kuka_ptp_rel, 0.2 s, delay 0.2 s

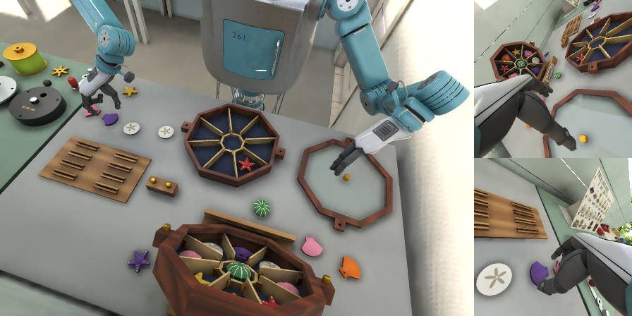R joints 103 72 -110 124 46 -87 110, 464 -390 54, 0 0 -100, 63 -78 0, 35, tips 15 12 125, 15 81 126, 6 43 74. L joints 37 40 10 108 69 -105 -26, 480 354 132, 0 0 -100, -71 71 0, 96, tips 15 12 123, 21 -106 124, 4 -106 125. Torso joints 248. Base. Camera 886 115 629, -54 -8 -84, -26 96 7

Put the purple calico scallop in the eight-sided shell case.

R: PTP_REL {A1 -0.24, A2 -1.27, A3 -2.59, A4 -1.13, A5 -1.25, A6 1.38, A7 2.30}
R: GRIP(34.8)
